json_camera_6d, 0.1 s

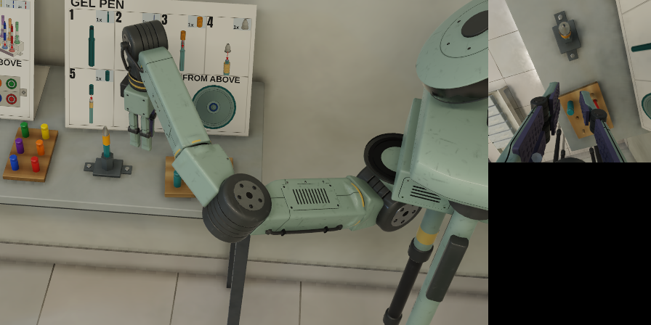R -203 -58 1675, -9 67 73, 35 -67 66, 28. Camera 1341, 7 -68 -73
{"arm": {"position": [-0.203, -0.058, 1.675], "rotation": [-0.932, -0.316, 0.180, 0.353, -0.667, 0.656], "gripper": 0.028}}

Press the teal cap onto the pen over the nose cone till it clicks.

{"arm": {"position": [-0.162, -0.028, 1.687], "rotation": [-0.935, -0.299, 0.188, 0.347, -0.674, 0.652], "gripper": 0.028}}
